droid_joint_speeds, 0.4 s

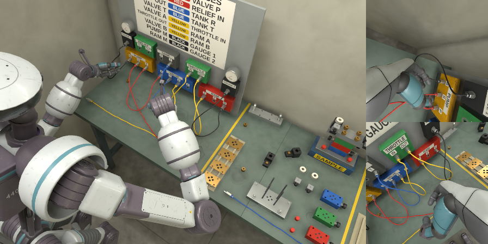R joints 51 44 -36 130 51 -89 122, 586 -79 1002, 5 78 -63, 59 -53 -61, 23, tips 24 28 133, 25 87 136, 9 55 93. L joints 27 16 6 116 18 -74 139, 744 319 940, 88 -44 -17, -8 -51 86, 31, tips 22 -33 153, 34 -84 155, 9 -85 155. Torso joints 500. Base. Camera -68 -651 2067, 50 32 -80, 56 -83 2

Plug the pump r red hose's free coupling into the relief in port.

[0.07, 0.03, -0.34, 0.17, -0.65, -0.19, -0.13, 0.86, 0.003, 0.006, -0.003, 0.003, -0.013, -0.005, 0.000, 0.000, -0.008, -0.35, 0.41, 0.27, 0.32, 0.90, -0.21, -0.50, 0.75, 0.000, 0.000, 0.000, 0.000, 0.000, 0.000, 0.000, 0.000, 0.000, 0.001, 0.000, 0.000, 0.000]
